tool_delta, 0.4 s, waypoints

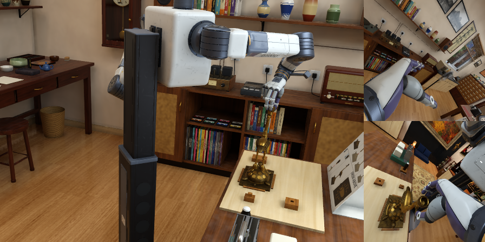R 417 458 1512, -15 97 -18, -57 -23 -78, 52, tips 15 13 124, 24 80 125, 7 80 125, -10 40 66, -21 40 59. L -10 249 1954, 97 14 -19, -20 4 -98, 96, tips 15 12 123, 21 -106 124, 4 -106 125, -13 -107 122, -28 -104 102. Base. Camera 782, 2 34 94, 100 -6 0

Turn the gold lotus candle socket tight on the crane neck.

R500500500500500500473t500513500i500487500m500487500r500500500l500500499 L500500500
